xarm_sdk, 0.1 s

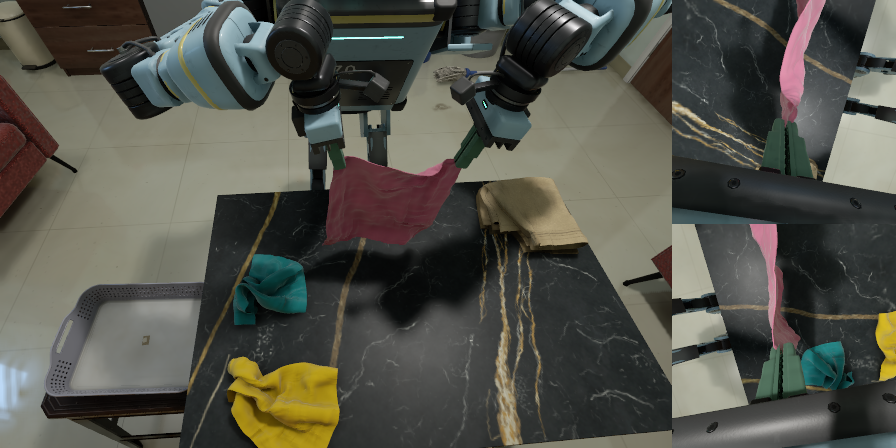R 486 -71 1052, -1 24 -97, 100 1 0, 2. L 488 144 1047, 0 -21 -98, -100 -1 0, 2. Base. Camera 918 -103 1471, -58 4 -81, 6 100 1
right.set_servo_cartesian([486.3, -70.6, 1051.8, -179.8, -13.8, 90.7])
right.set_gripper_position(14)
left.set_servo_cartesian([488.3, 144.0, 1047.2, 180.0, -12.2, -89.4])
left.set_gripper_position(15)
base.move(0.0, 0.0, 0.0)

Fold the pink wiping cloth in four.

right.set_gripper_position(1)
left.set_gripper_position(33)
base.move(0.0, 0.1, 0.0)
